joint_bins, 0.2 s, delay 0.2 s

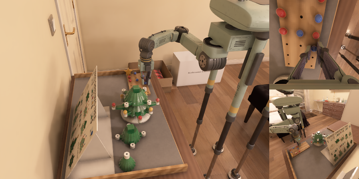R joints 87 91 -81 131 97 -96 -53, 559 -134 46, 0 0 -100, -99 -12 0, 18. Torso joints 599. Base. Camera 798 901 756, -13 -80 -59, -99 16 0

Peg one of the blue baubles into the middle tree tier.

125 132 138 125 137 123 126 25 128 128 128 128
